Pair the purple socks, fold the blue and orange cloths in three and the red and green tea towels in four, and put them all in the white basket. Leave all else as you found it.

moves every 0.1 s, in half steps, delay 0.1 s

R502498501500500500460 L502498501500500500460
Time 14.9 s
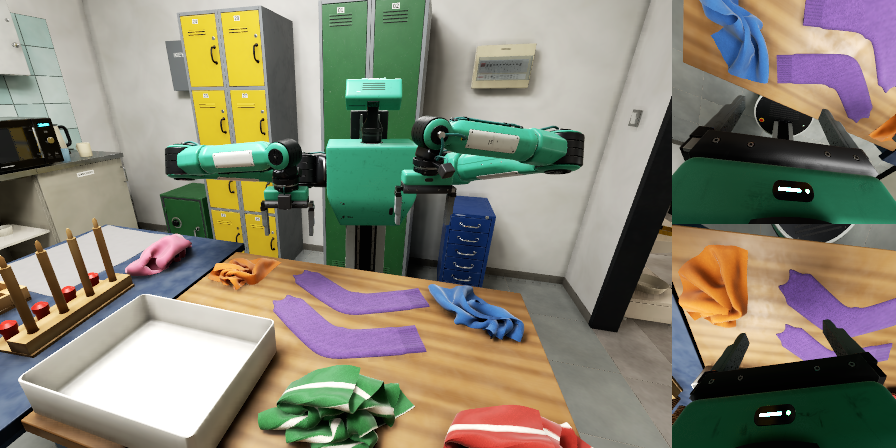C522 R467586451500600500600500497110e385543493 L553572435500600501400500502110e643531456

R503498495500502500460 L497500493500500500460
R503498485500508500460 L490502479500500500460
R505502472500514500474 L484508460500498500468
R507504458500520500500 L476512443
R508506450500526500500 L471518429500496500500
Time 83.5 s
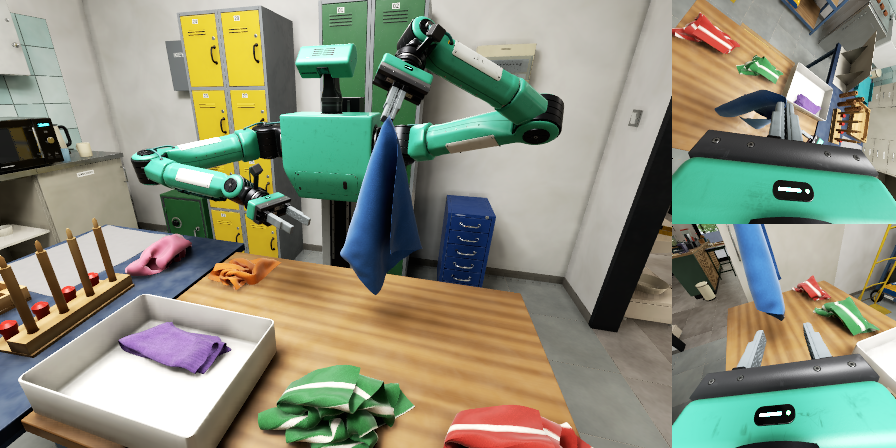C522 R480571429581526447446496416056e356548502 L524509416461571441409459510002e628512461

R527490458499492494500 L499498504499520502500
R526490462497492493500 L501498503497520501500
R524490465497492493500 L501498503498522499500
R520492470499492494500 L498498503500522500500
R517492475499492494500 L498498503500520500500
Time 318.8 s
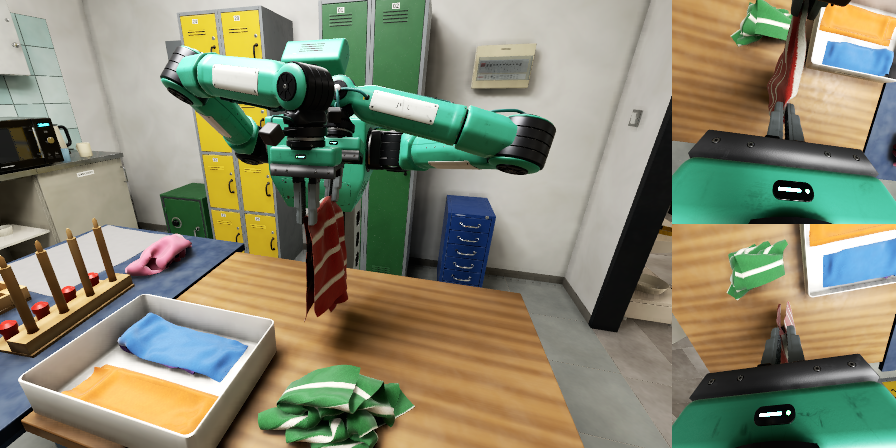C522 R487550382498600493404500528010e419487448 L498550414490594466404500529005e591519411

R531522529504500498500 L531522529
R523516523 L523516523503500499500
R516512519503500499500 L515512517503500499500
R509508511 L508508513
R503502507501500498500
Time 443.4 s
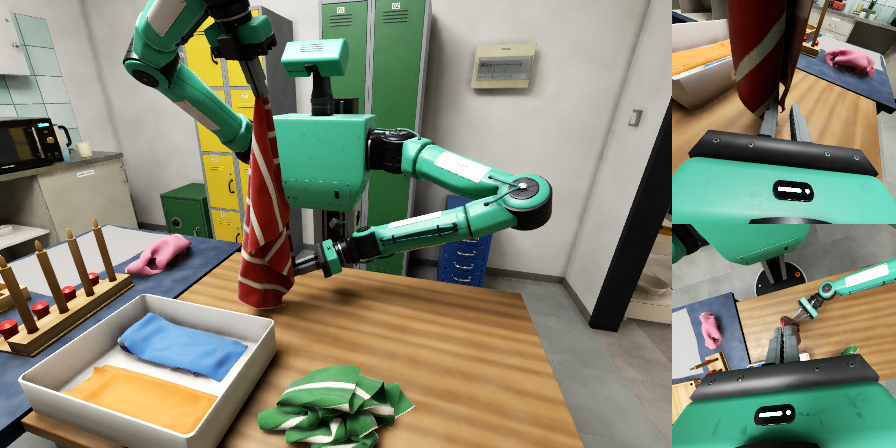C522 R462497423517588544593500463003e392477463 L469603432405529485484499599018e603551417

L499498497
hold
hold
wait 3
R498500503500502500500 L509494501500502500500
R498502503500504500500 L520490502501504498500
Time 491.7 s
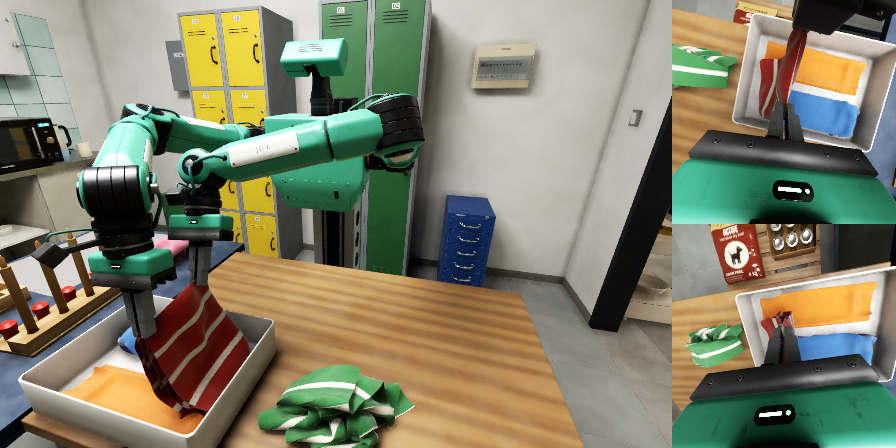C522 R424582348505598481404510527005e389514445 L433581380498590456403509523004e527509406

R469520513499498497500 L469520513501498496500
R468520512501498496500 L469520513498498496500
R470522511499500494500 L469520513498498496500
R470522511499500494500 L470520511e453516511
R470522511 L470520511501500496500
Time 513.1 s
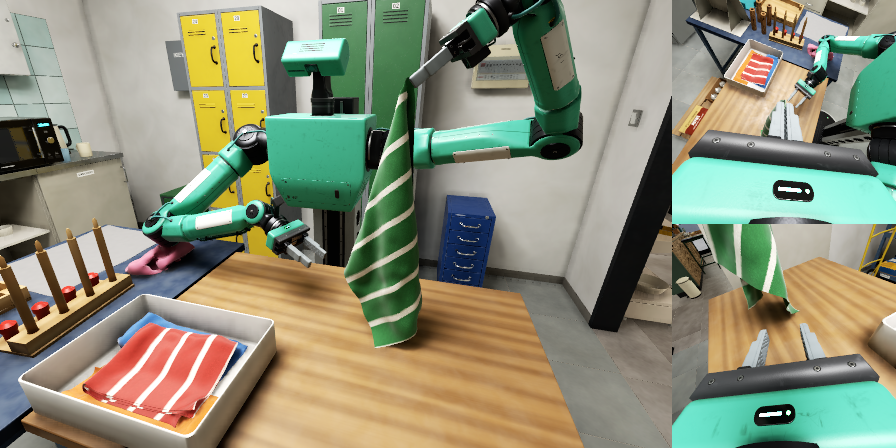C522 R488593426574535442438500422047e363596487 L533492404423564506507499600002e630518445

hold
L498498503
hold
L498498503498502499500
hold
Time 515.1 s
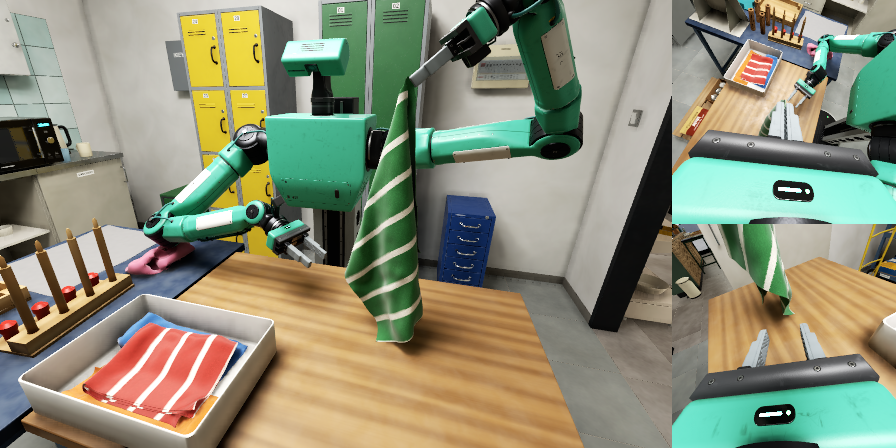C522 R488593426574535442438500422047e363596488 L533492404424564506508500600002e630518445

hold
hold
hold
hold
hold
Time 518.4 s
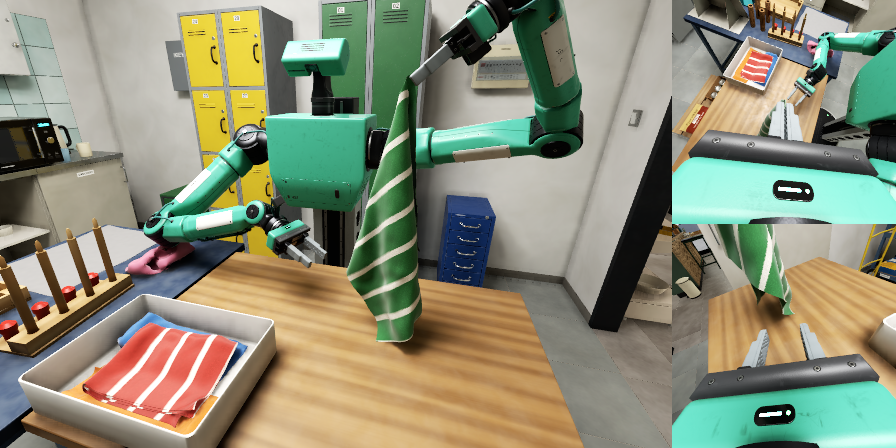C522 R488593426574535442438500422047e363596488 L533491404426567506508499600002e629516444

L496484502497500476500
L498482503497500473500
L498480503498500472500
L499480504498500472500
L498480503498500472500
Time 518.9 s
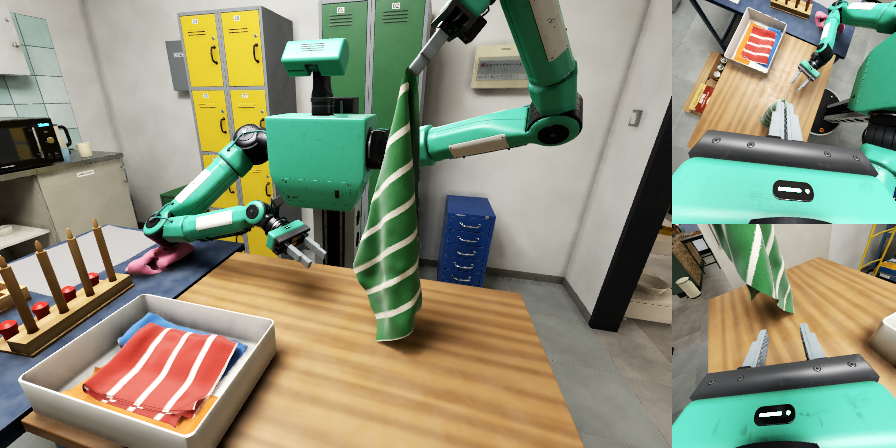C522 R488593426574535442438500422047e363596488 L533487404442581505508500600002e621507438

L498480503497500473500
L498480503497500473500
L499480504497500473500e468452497
L499482504497500476500e475444512
L499484504499500480500e482446522
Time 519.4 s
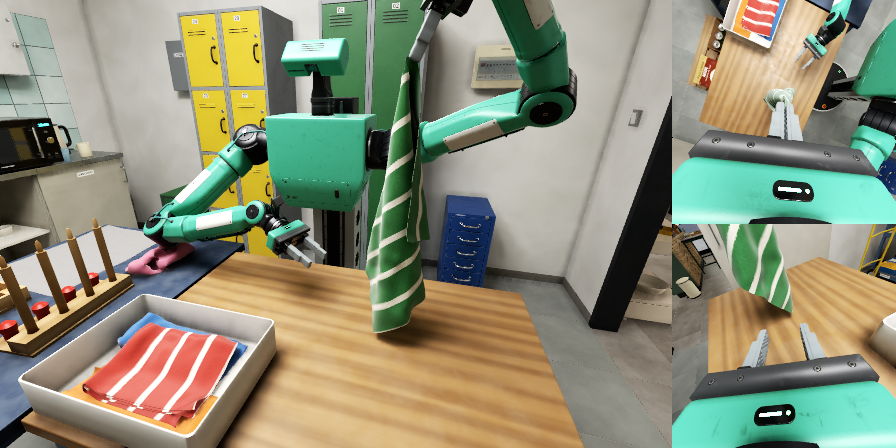C522 R488593426574535442438500422047e363596488 L533483404464593503508500600002e612496434

L499488504499500484500e488454521
L498492503498500489500e492466519
L499494502e495482511
hold
hold
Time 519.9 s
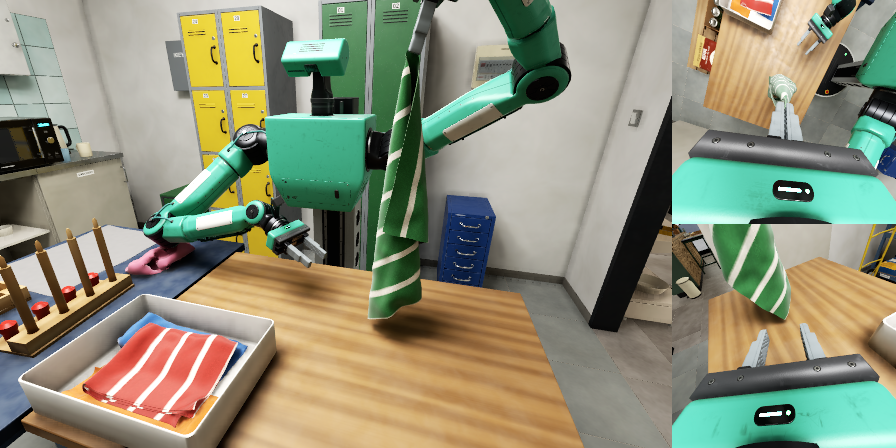C522 R488593426574535442438500422047e363596487 L533480404476597502507500600002e609485439

L499498504
hold
hold
hold
L498498506
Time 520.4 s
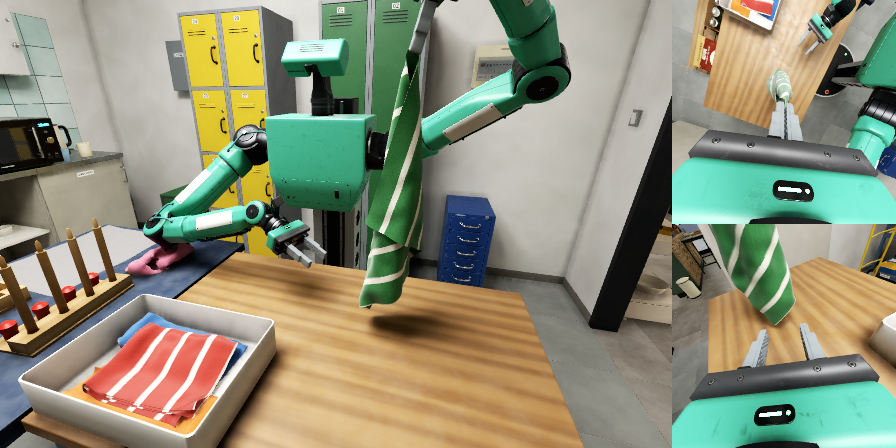C522 R488592426574535442438500422047e363596487 L533480404476597502507500600002e609485439

hold
hold
hold
hold
hold
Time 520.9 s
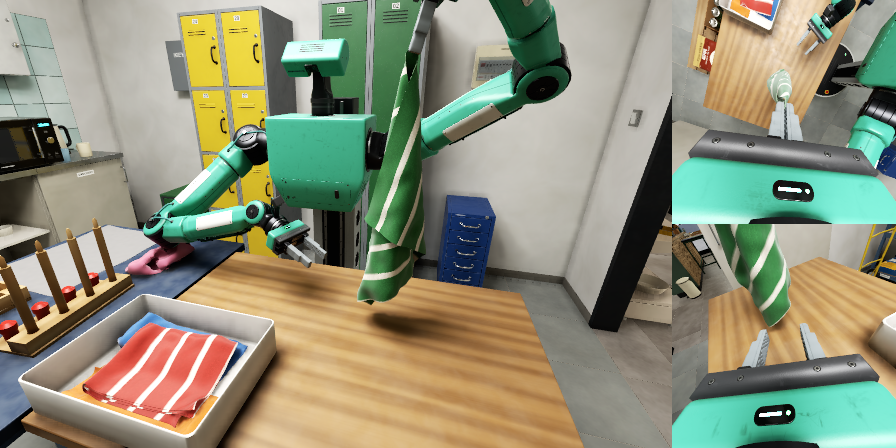C522 R488592426574535442438500422047e363596487 L533480405476597502507500600002e610485439

hold
hold
hold
hold
hold
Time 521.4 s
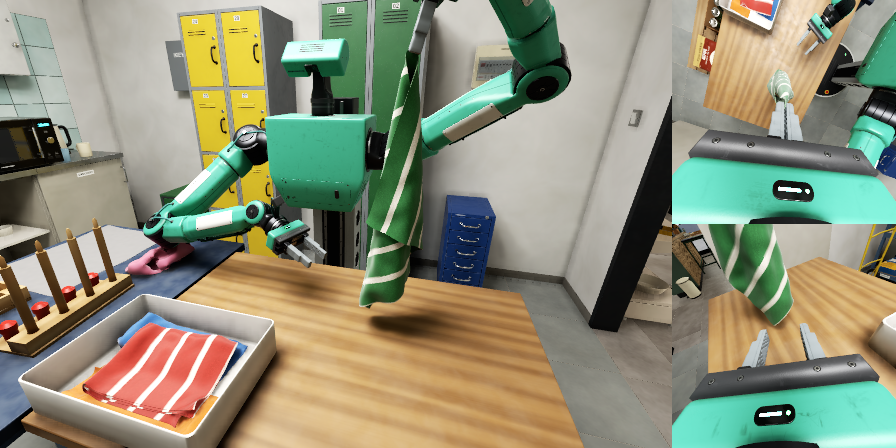C522 R488593426574535442438500422047e363596487 L533480405476597502507500600002e610485439

hold
hold
hold
hold
hold
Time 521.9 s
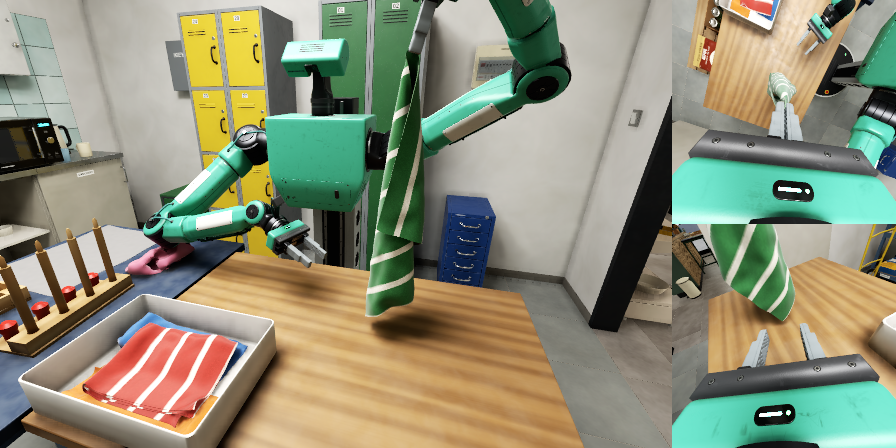C522 R488593426574535442438500422047e363596487 L533480405476597502507500600002e610485439

hold
hold
hold
hold
hold
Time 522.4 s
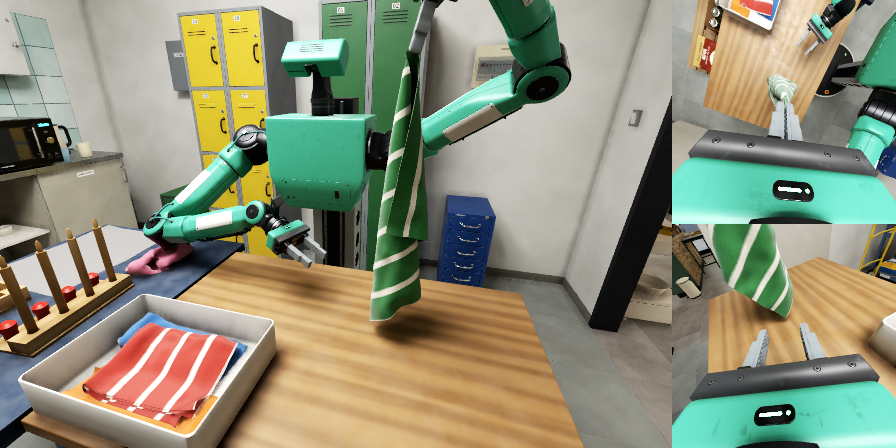C522 R488593426574535442438500422047e363596487 L533480405476597502507500600002e610485439

hold
hold
hold
hold
hold
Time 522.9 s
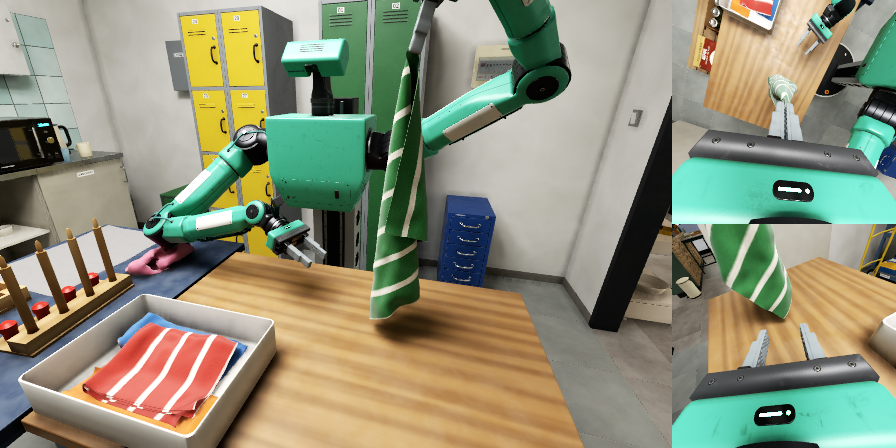C522 R488593426574535442438500422047e363596487 L533480405476597502507500600002e610485439

hold
hold
hold
hold
hold
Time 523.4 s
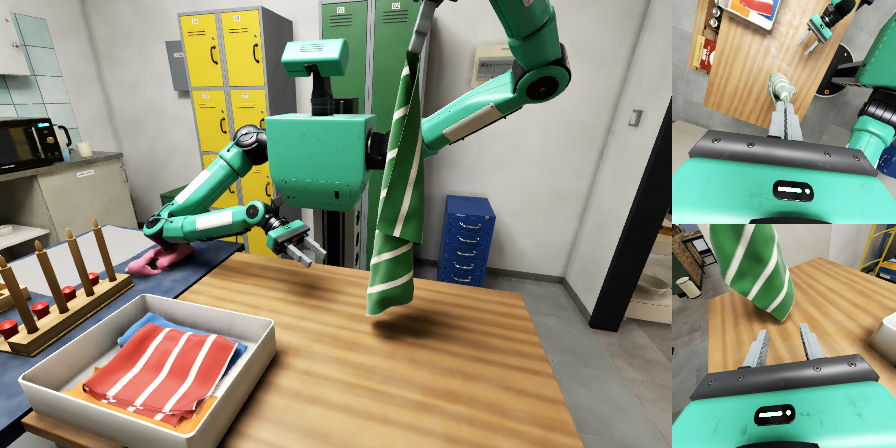C522 R488593426574535442438500422047e363596487 L533480405476597502507500600002e610485439

hold
hold
hold
hold
hold
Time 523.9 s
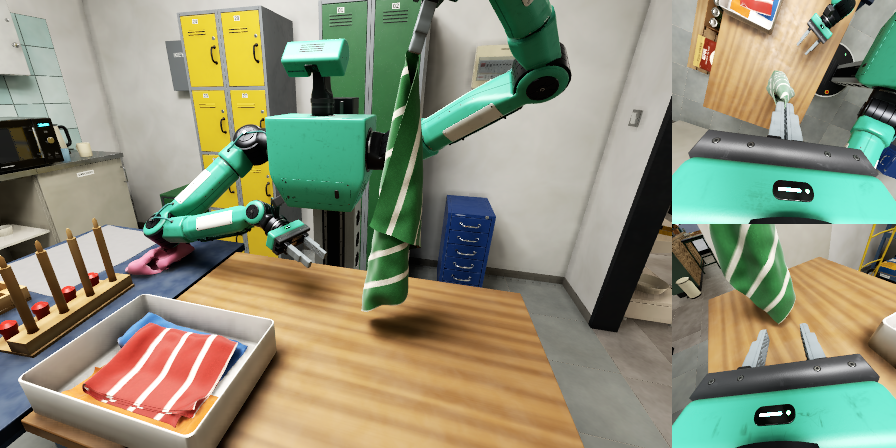C522 R488593426574535442438500422047e363596487 L533480405476597502507500600002e610485439

hold
hold
hold
R503490495498498499490
R508478488
R515466479500496500500
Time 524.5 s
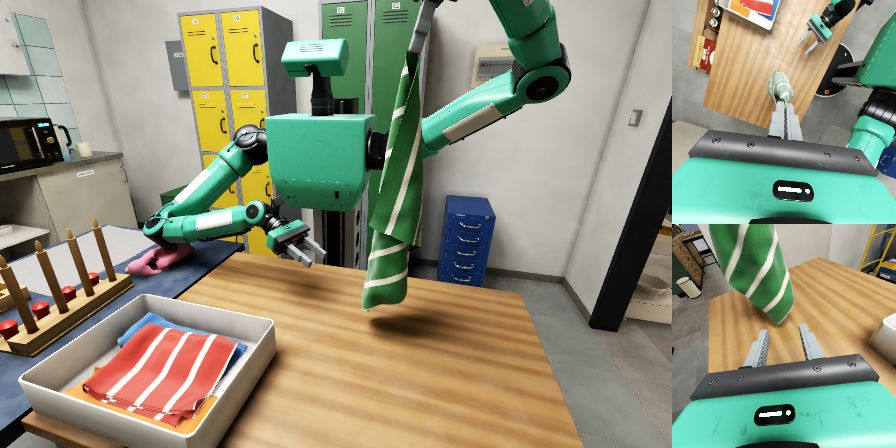C522 R489592426574534442438500421036e363596487 L533480405476597502507500600002e610485439

R518460474501494498500
R522452469499492497500e509454445
R524446465498492499500e511448442
R527444465498492499500e515448443
R527444468498492499500e517450446
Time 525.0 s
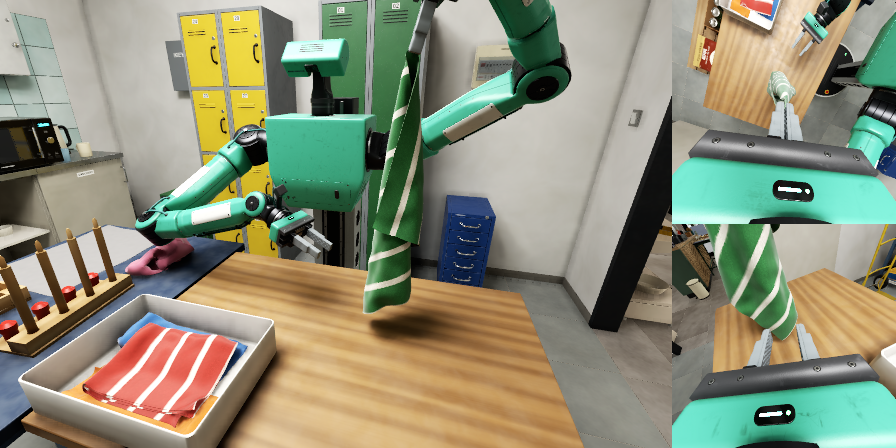C522 R494581418577533446443500418037e366586474 L533480405476597502507500600002e610485439

R529444469498492499500e519448448
R530442470498492499500
R529442472499492497500
R529442472498492499500
R531442473498492499500
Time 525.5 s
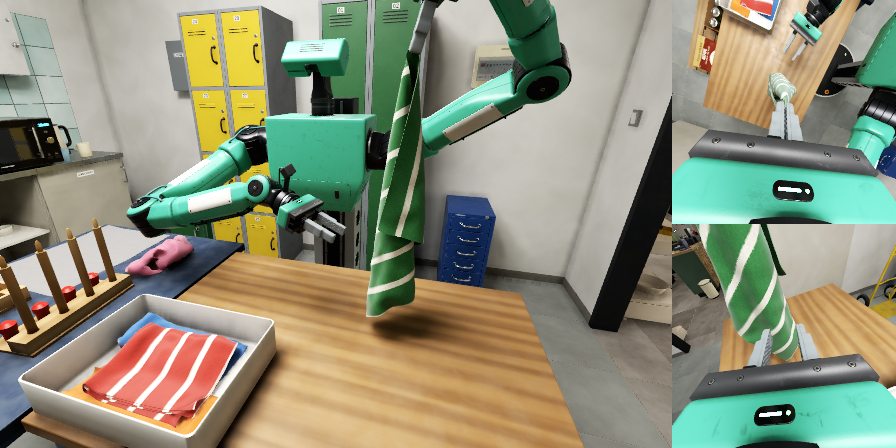C522 R502567409582532452449500414037e372573461 L533480405476597502507500600002e610485439

R533444474498494499500
R528450478498494499500e522452469
R523458484500494500500e518454474
R517468490e515470481
R512478494499498497500e510484490
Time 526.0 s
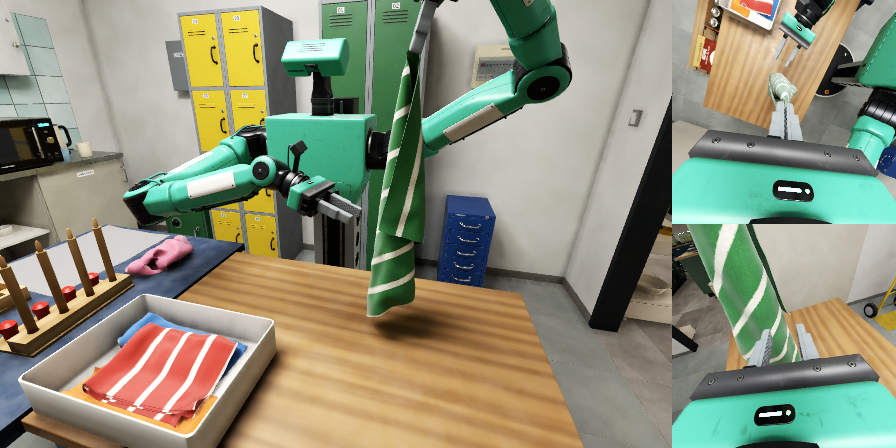C522 R510553401585532457455500411037e378560451 L533480405476597502507500600002e610485439

R504486498e506490495
Re501496498
R499498504
hold
hold
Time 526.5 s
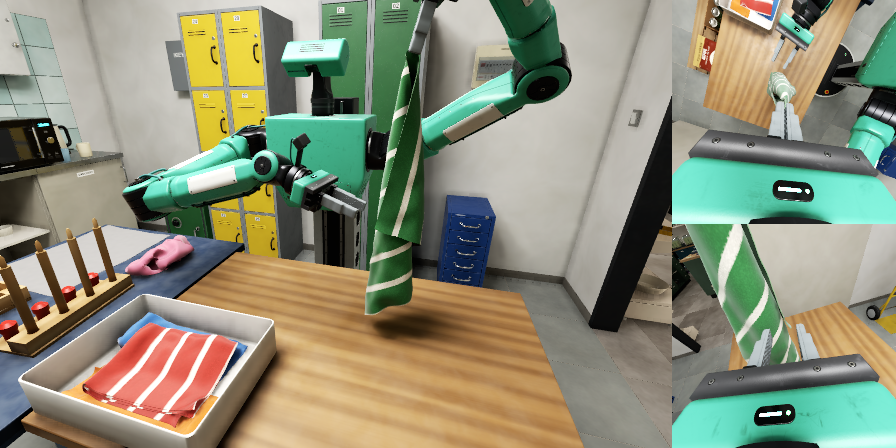C522 R512551400585531458455500410037e379558450 L533480405476597502507500600002e609485439

hold
hold
hold
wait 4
R499498502
R499500497
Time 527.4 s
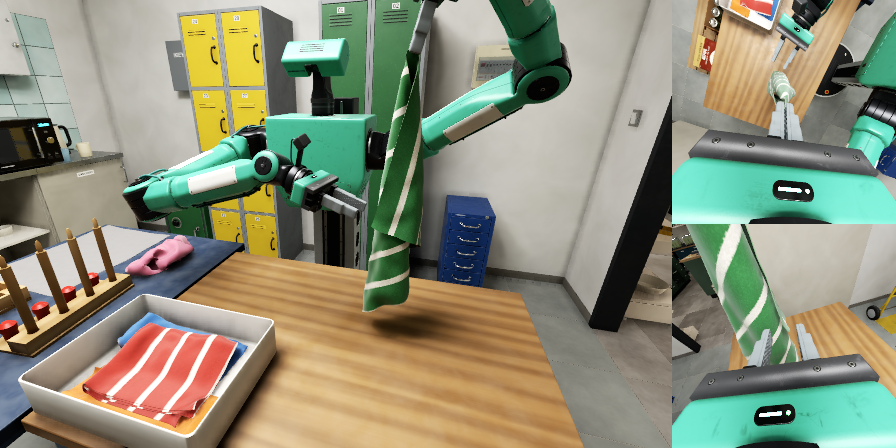C522 R512551400585531458455500410037e380558450 L533480405476597502507500600002e610485439

R500504493
R500506490
R501506488
R504508488
R510508490
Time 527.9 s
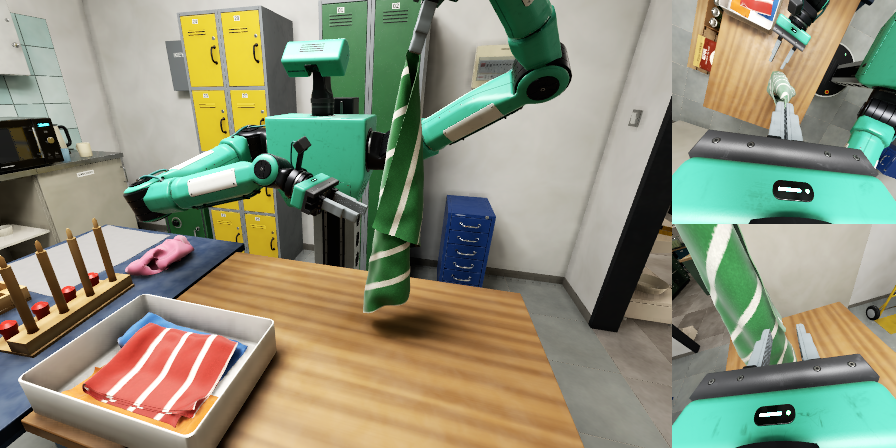C522 R512552398585531458455500410037e380558449 L533480405476597502507500600002e610485439

R511508491
R513506492
R513504495
R512502496
R511502498
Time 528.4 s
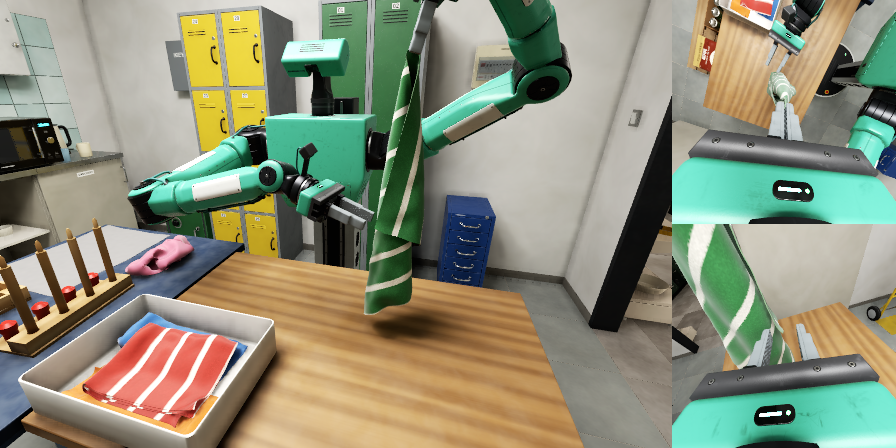C522 R516554395585531458456500410037e384560448 L533480405476597502507500600002e610485439

R510502500
R506500502
hold
hold
hold
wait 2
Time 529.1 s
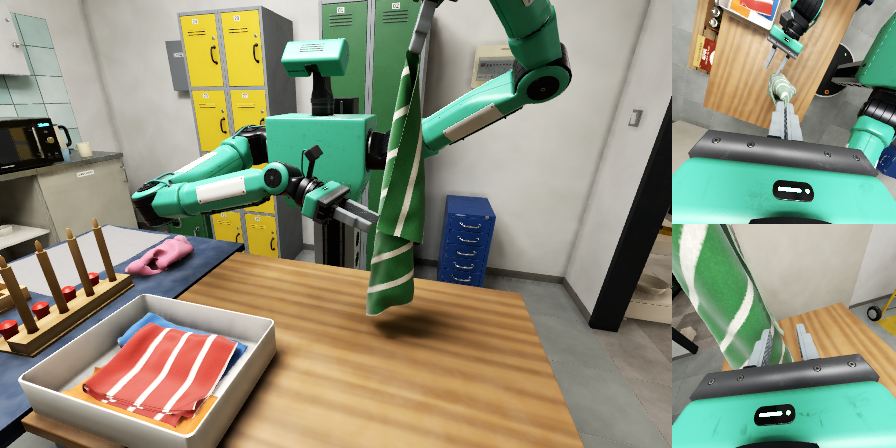C522 R518555394585531458455500410037e386560447 L533480405476597502507500600002e609485439

R503498509500500500483
R505498513
R504498512
hold
hold
hold
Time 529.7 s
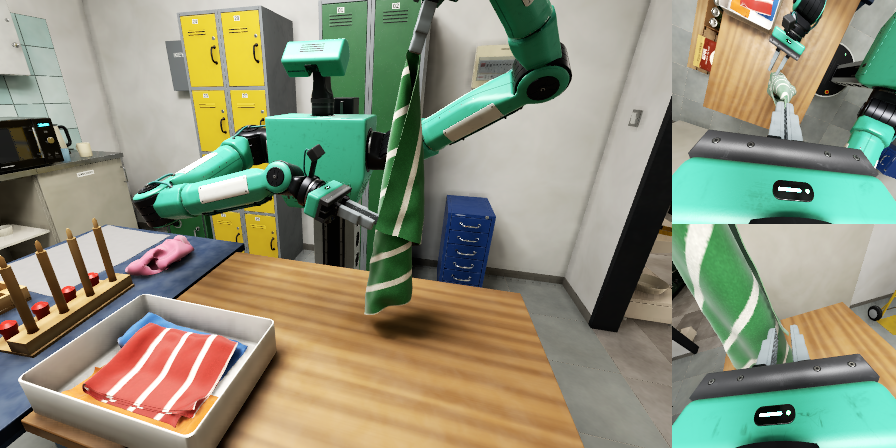C522 R519555395585531458455500410020e387561447 L533480405476597502507500600002e609485439

hold
hold
R502498508500500500481
R504498512
R504498512
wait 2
